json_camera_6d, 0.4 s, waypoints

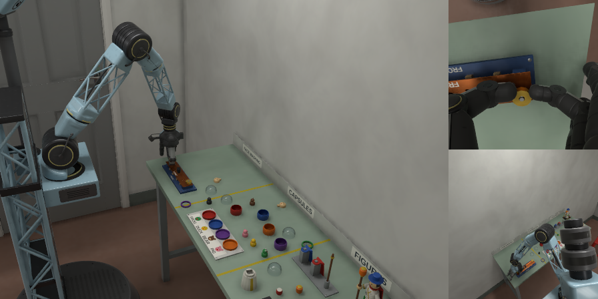R -265 57 2203, -4 87 49, -26 -48 84, 15, tips 0 -21 156, 30 95 177, 0 18 157, -30 101 174. Base. Camera 1138, 2 -88 -47
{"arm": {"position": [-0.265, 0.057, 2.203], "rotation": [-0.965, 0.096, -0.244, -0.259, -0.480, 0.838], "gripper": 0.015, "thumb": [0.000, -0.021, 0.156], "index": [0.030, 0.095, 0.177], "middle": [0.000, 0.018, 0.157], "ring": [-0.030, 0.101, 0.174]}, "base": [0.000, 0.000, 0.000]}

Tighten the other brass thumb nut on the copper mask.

{"arm": {"position": [-0.253, 0.056, 2.205], "rotation": [-0.997, 0.011, -0.082, -0.077, -0.490, 0.868], "gripper": 0.000, "thumb": [0.000, -0.009, 0.149], "index": [0.030, 0.095, 0.176], "middle": [0.000, -0.004, 0.145], "ring": [-0.030, 0.108, 0.170]}, "base": [0.000, 0.000, 0.000]}
